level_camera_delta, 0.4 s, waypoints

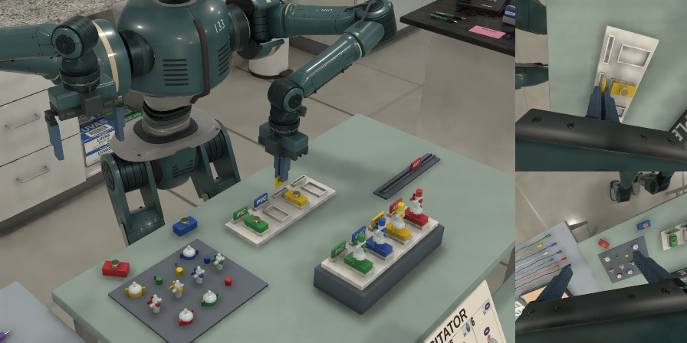R -303 657 1091, 0 100 0, 81 0 59, 110. L 69 879 1326, -1 100 0, 73 1 -68, 4. Base. Camera 946, 1 55 84, 100 -1 0

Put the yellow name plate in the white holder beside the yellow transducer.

R500500500 L498509499500500500496 B500500500
